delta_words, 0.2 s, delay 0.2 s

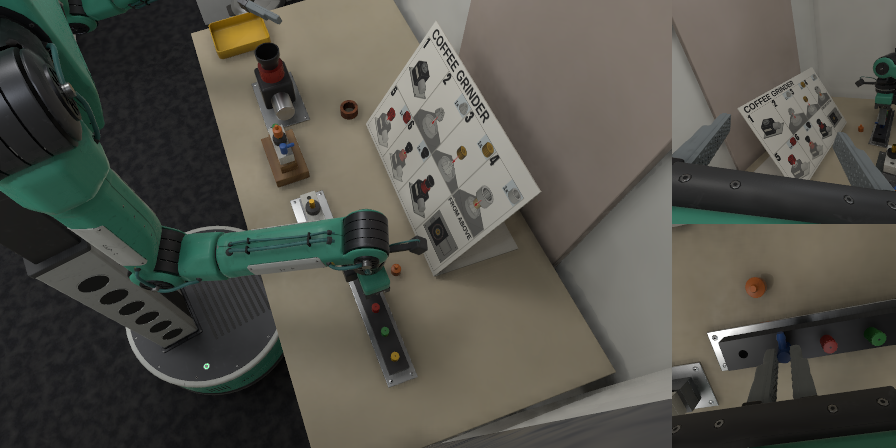R 6 889 311, 1 100 0, 32 0 -95, 14. L -126 618 812, 83 7 -56, -55 36 -76, 110. Base. Camera 944, -6 90 44, 100 6 0

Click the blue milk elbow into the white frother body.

R left 2 up 21 ccw 1 close 14 L right 0 B500500500
